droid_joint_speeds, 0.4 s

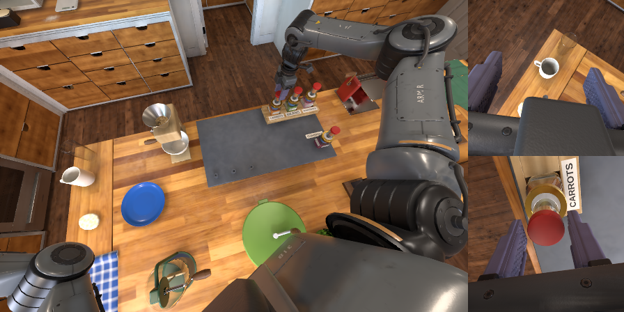R joints 107 62 -129 71 -70 15 35, 495 -564 1093, 0 0 -100, -90 43 0, 47. L joints 63 10 22 83 10 -104 -33, 685 472 1423, 71 0 -70, 0 -100 0, 94. Torso joints 583. Base. Head -39 69. Camera 203 -35 1690, 28 -23 -93, -63 -77 0

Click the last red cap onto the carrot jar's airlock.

[0.22, 0.00, 0.08, 0.07, -0.28, -0.01, 0.01, 0.08, 0.00, 0.00, 0.00, 0.00, 0.00, 0.00, 0.00, 0.00, 0.000, 0.000, 0.000, 0.000, 0.00, 0.00]
